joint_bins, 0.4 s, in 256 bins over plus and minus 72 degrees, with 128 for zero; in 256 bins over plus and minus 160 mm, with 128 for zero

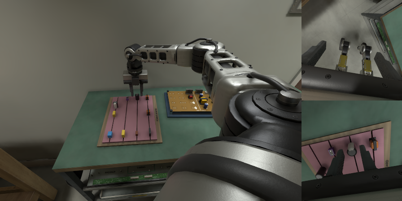R joints 82 60 -90 71 -91 82 -123, 497 -436 873, 0 0 -100, -72 -69 0, 36. L joints 105 37 -91 111 -76 93 -106, 388 113 1022, 0 0 -100, 0 -100 0, 110. Torso joints 392. Base. Head -50 40. Camera 95 -65 1275, 49 -59 -64, -77 -64 0

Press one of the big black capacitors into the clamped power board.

126 128 128 127 128 126 128 83 128 128 128 128 128 128 128 255 128 128 128 128 128 128
